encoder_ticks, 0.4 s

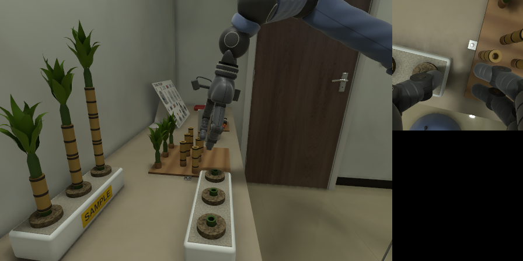R joints 123 16 -117 94 -65 19 -113, 844 17 152, 21 4 -98, 20 -98 0, 39, tips 0 -32 177, 15 30 178, -15 30 178. Torso joints 463. Base. Camera 796 566 344, 15 -94 -29, -99 -16 1
3446,2224,714,3121,1310,2260,761,39,0,-32,177,15,30,178,-15,30,178,463,0,0,2048

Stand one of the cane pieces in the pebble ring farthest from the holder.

3428,2296,678,3193,1391,2069,784,30,0,-24,175,15,24,177,-15,25,177,463,0,0,2048
